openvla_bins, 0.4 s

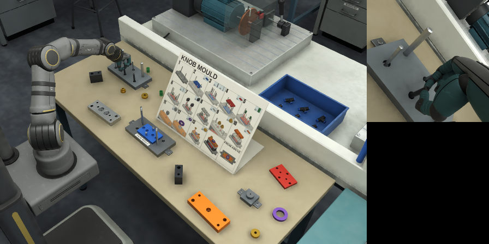R -268 -243 1783, 0 70 71, 59 -58 57, 0, tips 15 29 90, 16 46 92, 5 36 58. Base. Camera 1151, 0 -70 -71

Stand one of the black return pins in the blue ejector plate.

129 117 113 128 128 128 0 128 128 128 128 128 128 128 128 128 128 128 128
